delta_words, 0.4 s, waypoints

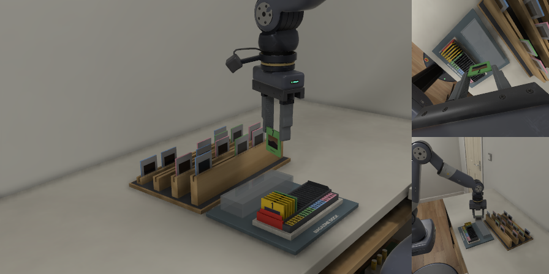R 129 292 864, 0 100 0, -41 0 91, 50. Base. Camera 458, -1 33 94, 100 3 0

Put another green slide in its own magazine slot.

R right 19 down 45 near 68 ccw 22 close 3 B500500500
